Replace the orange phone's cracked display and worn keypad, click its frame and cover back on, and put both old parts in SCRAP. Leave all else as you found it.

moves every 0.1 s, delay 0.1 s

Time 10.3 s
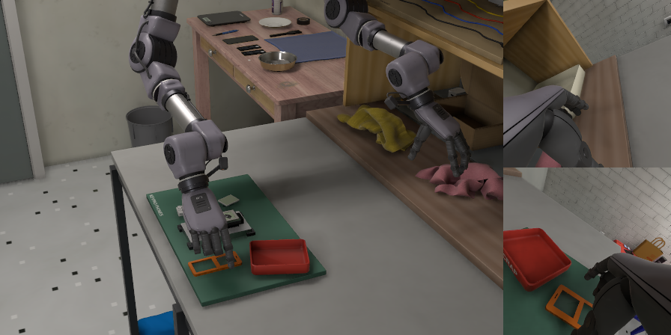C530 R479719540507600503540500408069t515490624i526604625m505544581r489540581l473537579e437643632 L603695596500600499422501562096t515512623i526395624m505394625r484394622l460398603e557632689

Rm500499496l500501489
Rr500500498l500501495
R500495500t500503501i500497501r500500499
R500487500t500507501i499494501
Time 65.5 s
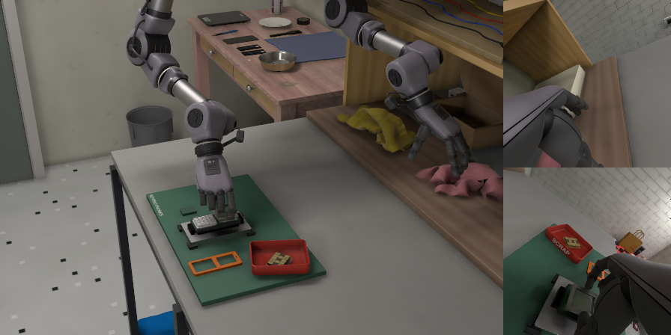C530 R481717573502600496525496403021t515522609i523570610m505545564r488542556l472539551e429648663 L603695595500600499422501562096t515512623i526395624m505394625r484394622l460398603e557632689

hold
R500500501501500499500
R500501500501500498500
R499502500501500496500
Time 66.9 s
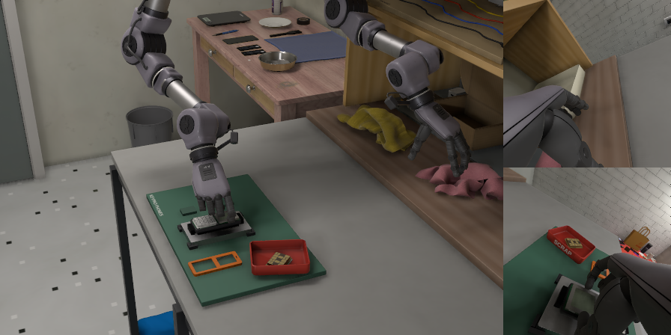C530 R481719573511599500526497403021t515522608i523570610m505545564r488542556l472539551e427647662 L603695596500600499422501562096t515512623i526395624m505394625r484394622l460398603e557632689

hold
Rt499498500i500502500
Rt500498500i500504500m500499505r500499504l500499504
Rm500500506r500499505l501498505
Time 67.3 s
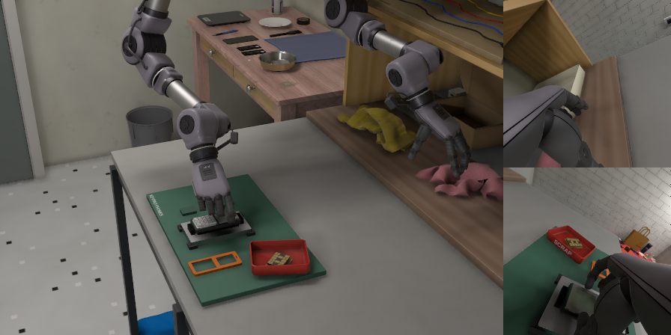C530 R481719573511599500526497403023t515520608i523572610m505545564r488542556l472539551e427647662 L603695596500600499422501562096t515512623i526395624m505394625r484394622l460398603e557632689

Rm500500506r500500506l500498505
R500499500500500501500m500500505r500499506l500500504
R500497500499500503500m500499504l500500503
R500496501498501506500m500499503r500499503
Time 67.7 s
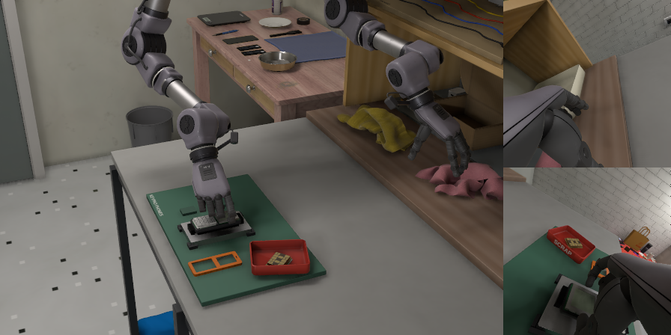C530 R481719573510599500526498403025t515519608i523574610m505544572r489540564l473538558e427647662 L603695595500600499422501562096t515512623i526395624m505394625r484394622l460398603e557632689

R500497501497501507500l500500501
R501498501498500506500m500500501l500500501
R500499500499500503500
hold
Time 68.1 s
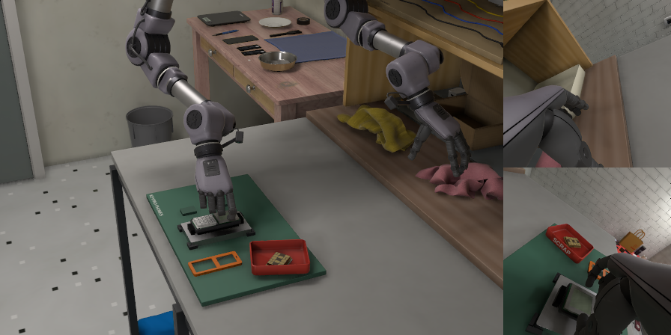C530 R481718573502600497525497403025t515519608i523574610m505543574r489540566l473537559e430649664 L603695596500600499422501562096t515512623i526395624m505394625r484394622l460398603e557632689

hold
hold
Rt500504500i500496500
Rt500506500i499495500
Rt500505500i499495500
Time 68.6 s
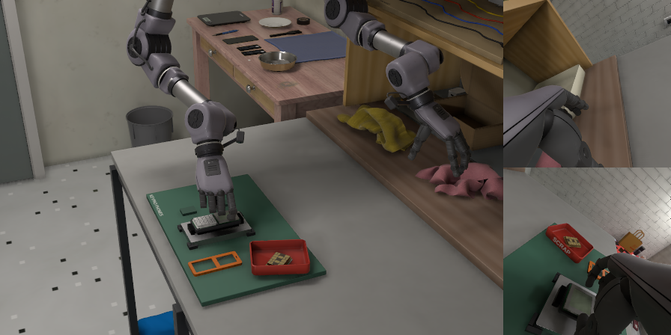C530 R481718573502600497525496403022t515521608i523572610m505543574r489540566l473537560e430648664 L603695596500600499422501562096t515512623i526395624m505394625r484394622l460398603e557632689

Ri500496500
hold
Rt500501500
Rt500501499i499495498m500500499r500500499l500500499
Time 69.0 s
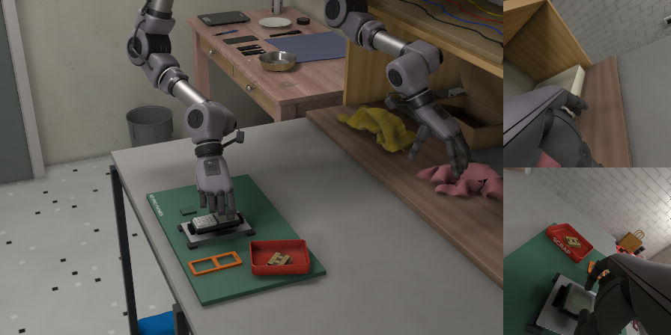C530 R481718573502600497525496403015t516525609i523567610m505543574r489540566l473537560e430648664 L603695596500600499422501562096t515512623i526395624m505394625r484394622l460398603e557632689

Rt500498500i500500499m500501500r500501500l500501500
R500502500t500499500i500500499m500500501r500500501l500501500
R500505501t500501500i500502501m500500501r500500501l500500501
R499508502t500501500i500501501
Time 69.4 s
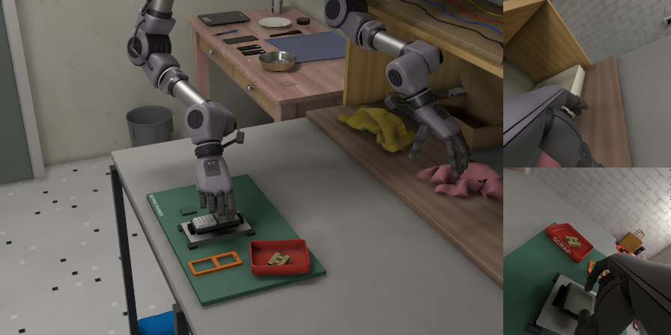C530 R481719573502600497525496403015t516525608i523566609m505543575r489540566l473538560e430649664 L603695595500600499422501562096t515512623i526395624m505394625r484394622l460398603e557632689

R498509503500499500500
R498509503t500500501
hold
Rt500500502
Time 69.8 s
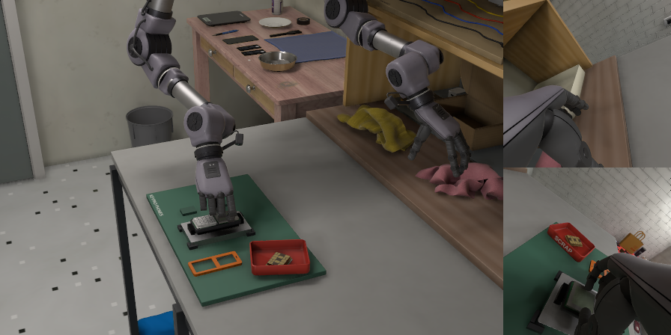C530 R481720574502600496526496404014t516526607i523567609m505544575r489540566l473538560e430648664 L603695595500600498422501562096t515512623i526395624m505394625r484394622l460398603e557632689

hold
Rt500503501i500497500m500500498r500500498l500500498
R497509503t500502501r500500499
R497512504t500500501i500500501m500500499l500500499
R496514505501500501500t500497502i500503501m500500501r500500501l500500501
R496516506501499501500t500496503
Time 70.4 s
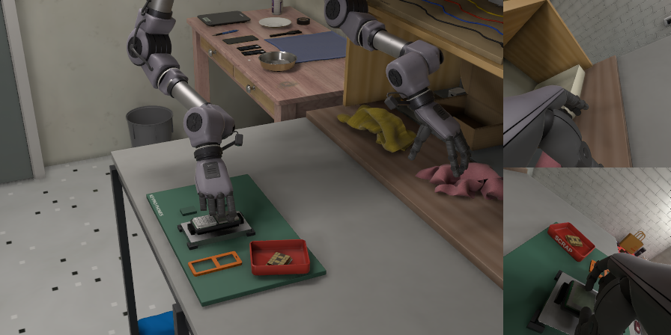C530 R481720574503600496527495404014t516527605i523567607m505544574r489540566l473538559e430648664 L603695595500600498422501562096t515512623i526395624m505394625r484394622l460398603e557632689

R496516506t499495504i500504503
Rt499495505i500505504
Rt499494505i500506505
Rt499493505
Rt499492506i501507506
R497512505t499487507i501512506
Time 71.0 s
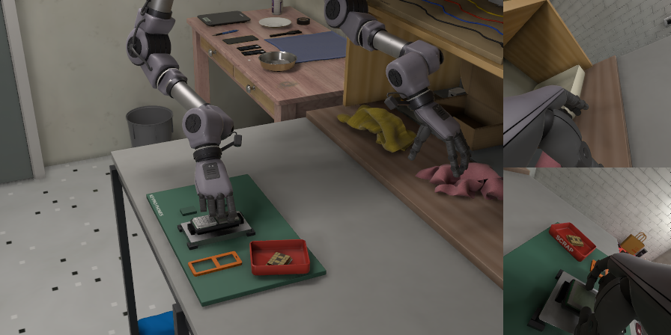C530 R481720574503600495528495404014t516526605i523567607m505544574r489540566l473538559e430648664 L603695595500600498422501562096t515512623i526395624m505394625r484394622l460398603e557632689

R498508503t499481507i502518506
R499502501t499479506i502520505
R500497500t499481504i502518503
R500493502t499490501i500499498
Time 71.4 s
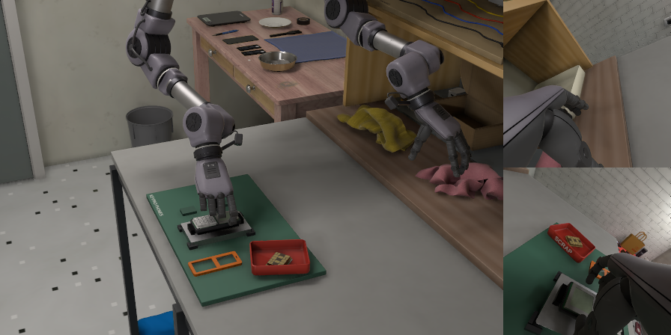C530 R480720574502600497527497404041t515508611i524586612m505544574r489540566l473538559e429649663 L603696596500600499422501562096t515512623i526395624m505394625r484394622l460398603e557632689

R502486498t500505498i499492498
R501489499t500508498i499492498
R500495500t500506498
Rt500503499
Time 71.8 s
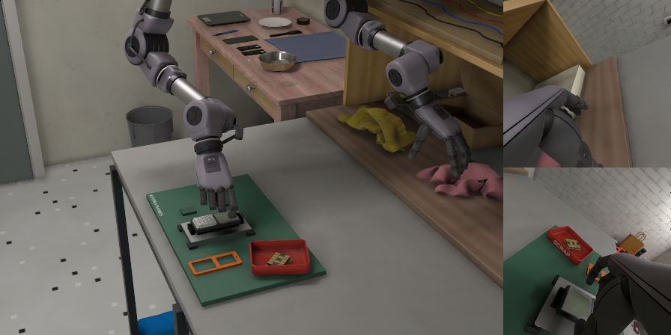C530 R481715573502600497527496404032t515514609i524578610m505544574r489540566l473538559e428648663 L603695596500600499422501562096t515512623i526395624m505394625r484394622l460398603e557632689

Ri500499500
hold
R500497497
R499490493
R497488480
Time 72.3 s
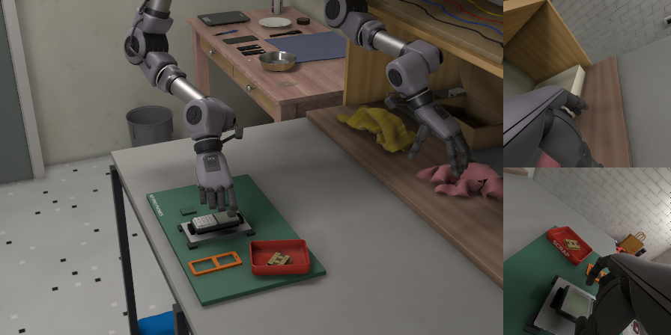C530 R481714573502600497527496404030t515515609i524577610m505544574r489540566l473538559e427647662 L603695596500600499422501562096t515512623i526395624m505394625r484394622l460398603e557632689

R495493462500501500500
R493498450
R493499445500501500500
R493507450
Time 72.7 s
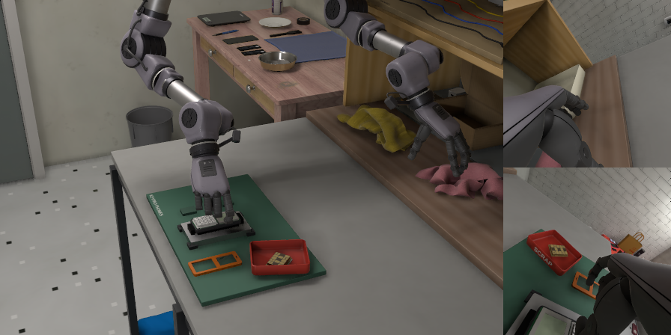C530 R479712556502600497527496404030t515515609i524577610m505544574r489540566l473538559e430646646 L603695595500600498422501562096t515512623i526395624m505394625r484394622l460398603e557632689

R494518454500501500500
R495526468
R498526485
R500521497
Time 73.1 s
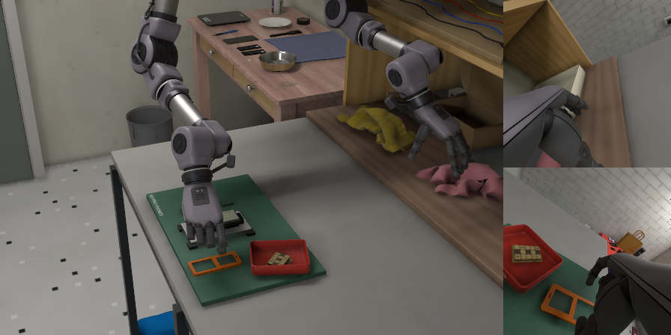C530 R477719539502600497526497403030t515515609i524577610m505544574r489540566l473538559e441645634 L603695595500600498422501562096t515512623i526395624m505394625r484394622l460398603e557632689

R500511500
hold
hold
hold
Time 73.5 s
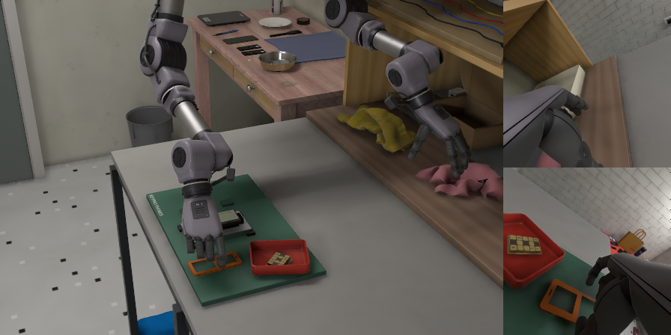C530 R477723538502600497526497403030t515515609i524577610m505544574r489540566l473538559e443646634 L603695596500600499422501562096t515512623i526395624m505394625r484394622l460398603e557632689

hold
R500505501
R500509501500499500500
R500510501
R500508500
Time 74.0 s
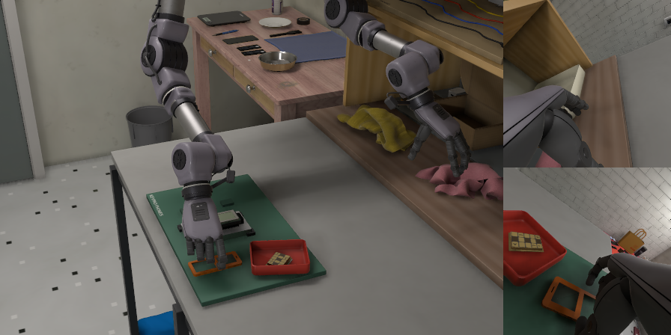C530 R477726539502600497526497404030t515515609i524577610m505544574r489540566l473538559e445646633 L603695596500600499422501562096t515512623i526395624m505394625r484394622l460398603e557632689

R500505500
hold
hold
hold
Rt500503500i500497500
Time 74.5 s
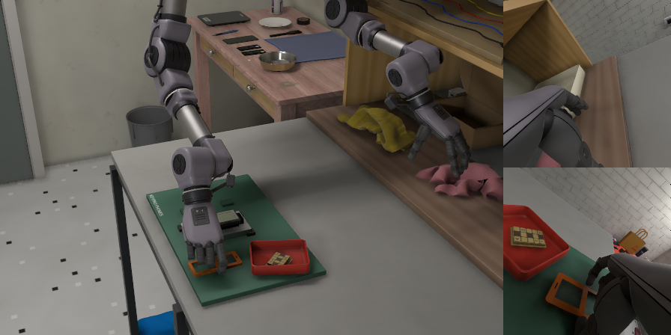C530 R477728539502600497526497404030t515515609i524577610m505544574r489540566l473538559e446646633 L603695596500600499422501562096t515512623i526395624m505394625r484394622l460398603e557632689

Rt500505500i500495500
Ri499495500
Rt500501500i500499500
Rt501504499i500498499m500500499r500500499l500500499
Rt501505499i500496499m500500497r500500497l500500498
R500496500l500500497
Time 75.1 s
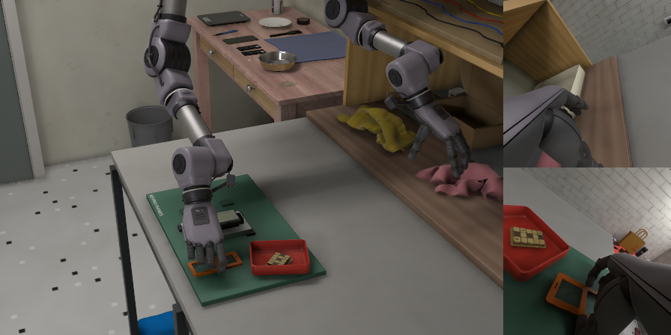C530 R477728539502600497526497404026t515518609i523574610m505544573r489540565l473538559e445646633 L603695596500600499422501562096t515512623i526395624m505394625r484394622l460398603e557632689

R500486500t500505499i500495499m500500497r500500497
R499474505t500505499m500500497r500500497l500500498
R499464515t500506499i499494498m500500497l500500498
R499466529500500500500t501507499i500493498m500500497r500500497l500500498
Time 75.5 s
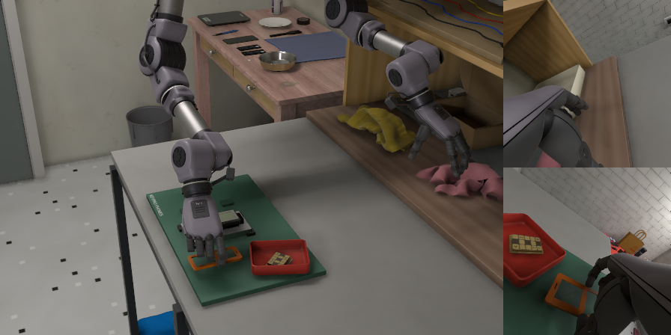C530 R477720540502600497526496404025t515519609i523574610m505544569r489540561l473538556e437646637 L603695595500600499422501562096t515512623i526395624m505394625r484394622l460398603e557632689

R499479543
R499493552t501508498i499492497m500500497r500501497l500501498
R500499556
R500505547500501500500m500500497r500501498l500501498
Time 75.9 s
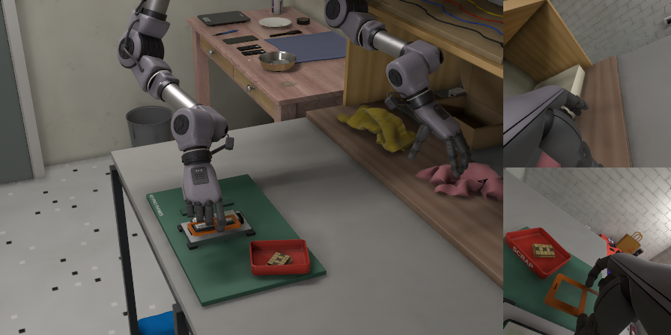C530 R476712559501600496526496404025t515519609i523574610m505544566r488541558l473538553e424645653 L603695596500600499422501562096t515512623i526395624m505394625r484394622l460398603e557632689

R500512529
R500513515
R500508505m500501499r500501499l500501499
hold
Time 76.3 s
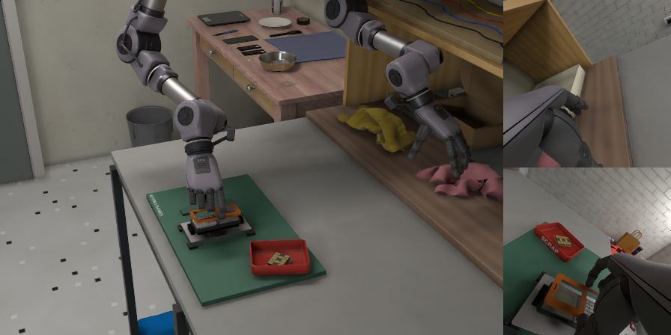C530 R475716570501600496525496403025t515519609i523574610m505544564r488541557l473539552e424646661 L603695596500600499422501562096t515512623i526395624m505394625r484394622l460398603e557632689

hold
hold
R499502500502500498500
R499504500502500497500
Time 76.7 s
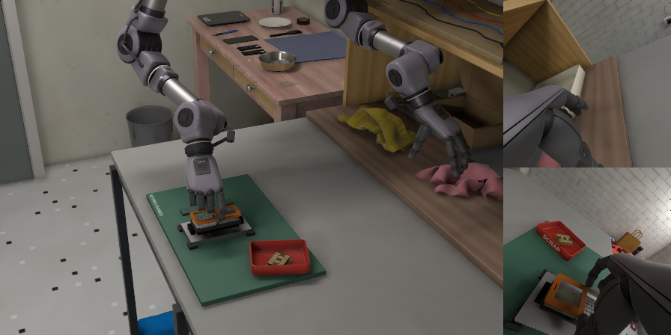C530 R475716570502600497525497403026t515519609i523574610m505545563r488542556l472540551e424646660 L603695596500600499422501562096t515512623i526395624m505394625r484394622l460398603e557632689

R499505500502500497500
R500506501
R500505500500500499500
R500505500
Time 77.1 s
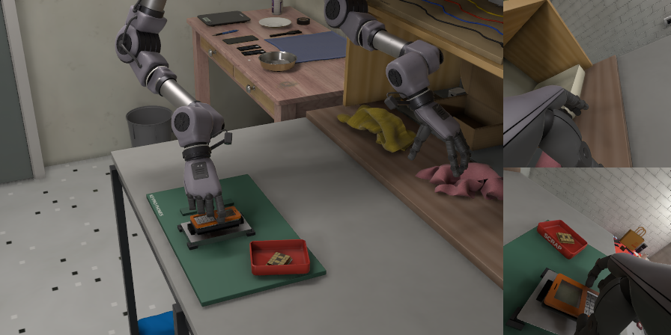C530 R475719571505600499525498403026t515519609i523574610m505545563r488542556l472540551e424646660 L603695595500600499422501562096t515512623i526395624m505394625r484394622l460398603e557632689

hold
hold
hold
R500501500501500498500
R500501500502501497500
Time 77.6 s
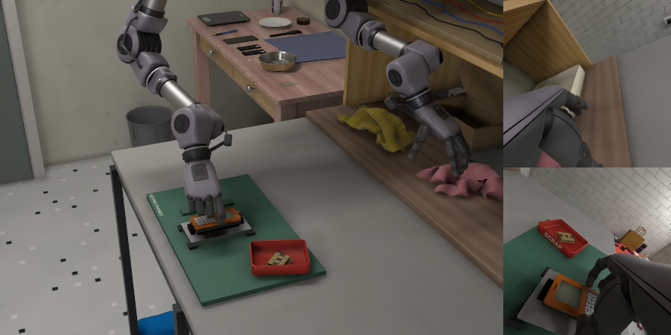C530 R475719571506600499525498403026t515518608i523574610m505545563r488542556l472540551e424646660 L603695596500600499422501562096t515512623i526395624m505394625r484394622l460398603e557632689

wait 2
Rt501506499i499495499
Rt501502500i500498500
Rt500499500i500501500
hold
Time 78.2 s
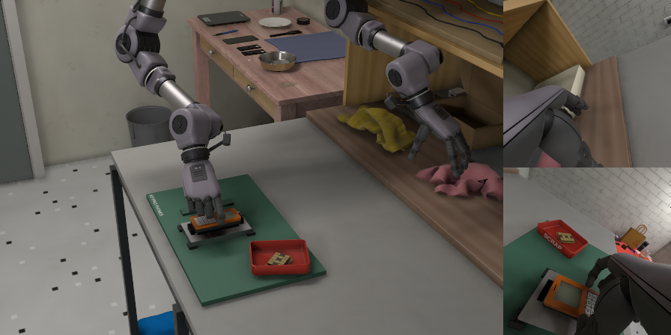C530 R475719571508600501524499403026t515518608i523574610m505545563r488542556l472540551e423646659 L603695595500600499422501562096t515512623i526395624m505394625r484394622l460398603e557632689

Rt500498500i500502500
hold
Rt500496501i500503501
R500500500t500496502i500503502m500499503r500499503l500499502
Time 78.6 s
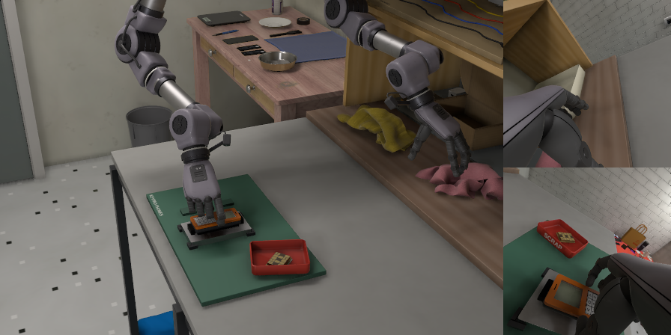C530 R475719571508600501524499403030t515516609i524576610m505545563r488542556l472540551e423646659 L603695596500600499422501562096t515512623i526395624m505394625r484394622l460398603e557632689

Rt500498502i500503502m500499507r500499505l500499504
Rm500498507r500499505l500499505
Rt501500500m500500506r500499506l500499505
R500497500499500501500m500500504r500499505l500499504
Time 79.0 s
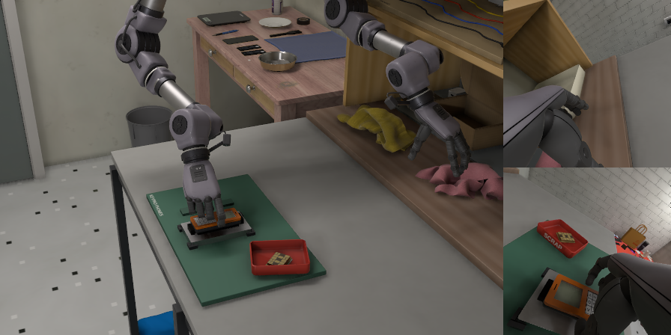C530 R475719571508600501524499403032t515513611i524579612m505543571r489541562l473538557e423646659 L603695596500600499422501562096t515512623i526395624m505394625r484394622l460398603e557632689

R500495501498499503500m500501503
R501496501498499504500r500500502
R501498501498500505500m500500501l500500501
R501498500498500503500m500500501
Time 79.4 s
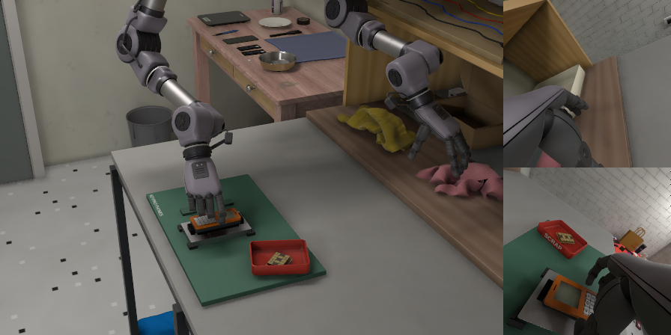C530 R475718571503600498525497403033t516513610i524579612m505544574r489540566l473538559e424646661 L603695595500600499422501562096t515512623i526395624m505394625r484394622l460398603e557632689

R501499501499500501500
hold
hold
Rt500502498i500498498
Rt500505498i500495498
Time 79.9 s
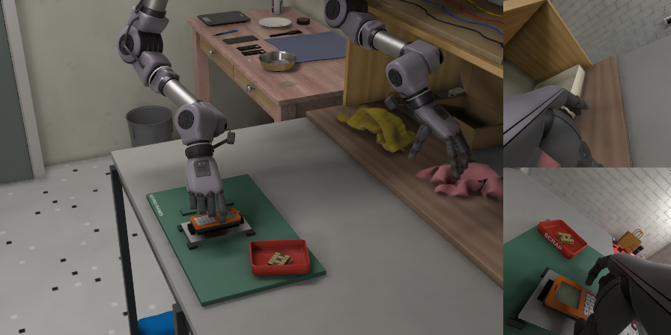C530 R475717571502600497525496403032t516514610i524578611m505544574r489540566l473538560e425646661 L603695595500600499422501562096t515512623i526395624m505394625r484394622l460398603e557632689

Rt500505498
Rt500504499i500496499
Rt500505500i500495499
Rt500506499i499494498m500500499r500500499l500500499
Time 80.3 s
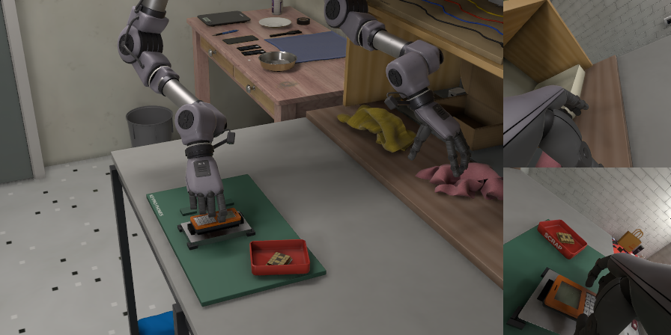C530 R475717571502600497525496403024t516519608i523573610m505544574r489540566l473538560e425646661 L603695596500600499422501562096t515512623i526395624m505394625r484394622l460398603e557632689

Rt500500501i500499500m500499500r500499500l500499500
Rt500501500i500500501m500500501r500500501
R500501500t500507498i499492497m500500499r500500499l500500499
R499504500t500499500i500499500m500501500r500501500l500501500
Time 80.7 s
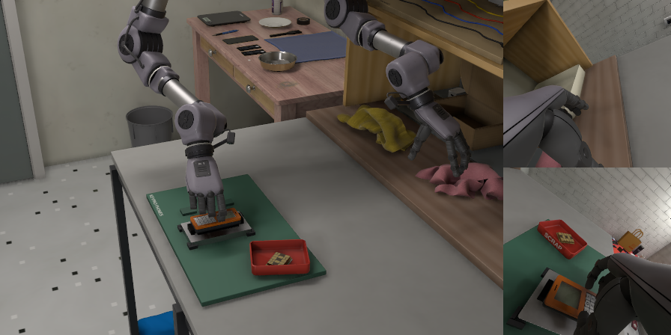C530 R475717571502600497525496403019t516523608i523570609m505543574r489540566l473537559e425646661 L603695596500600499422501562096t515512623i526395624m505394625r484394622l460398603e557632689

R499507501t500499501i500502501
R499508502t500497501m500500501r500500501l500500501
R498509503
R498509503i500502501
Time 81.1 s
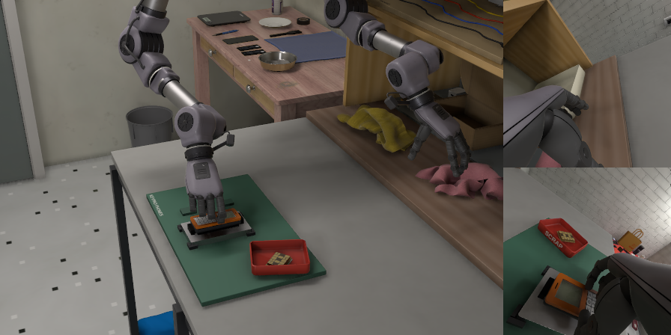C530 R475719571502600496525496403017t516524607i523569609m505544574r489540566l473538560e425647661 L603695595500600498422501562096t515512623i526395624m505394625r484394622l460398603e557632689

Rt500498503
Ri500502502
hold
Rt499495504i500505502
R498511504t500493504i501507502
R497513505500501501500t500492505
R496515506t500491505i501508503
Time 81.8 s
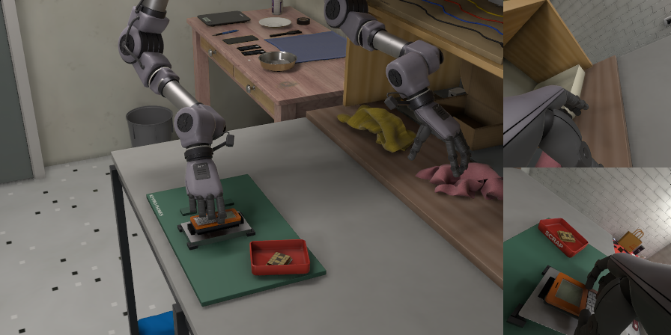C530 R475719571502600496526496403018t516524606i523570608m505544575r489540566l473538560e425647662 L603695595500600498422501562096t515512623i526395624m505394625r484394622l460398603e557632689

R496517507
Rt499490506
Rt499489507i500508504
Rt499488507i501508504
